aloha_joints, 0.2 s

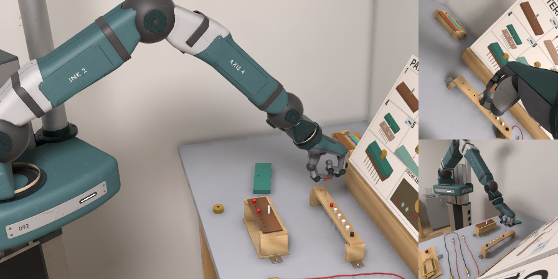R joints -66 54 84 5 0, 319 626 105, 0 0 -100, 40 92 0, 0, tips 18 36 106, 19 55 107, 6 45 65. Torso joints 751. Base. Camera 1064 -380 837, -67 59 -44, 68 73 -6
[-1.156, 0.947, 1.461, 0.085, -0.001, 0.00, 0.018, 0.036, 0.106, 0.019, 0.055, 0.107, 0.006, 0.045, 0.065, 0.751, 0.000, 0.000, 0.000]

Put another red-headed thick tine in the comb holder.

[-1.156, 0.829, 1.625, 0.045, -0.002, 0.00, 0.018, 0.039, 0.105, 0.019, 0.052, 0.106, 0.006, 0.044, 0.065, 0.751, 0.000, 0.000, 0.000]
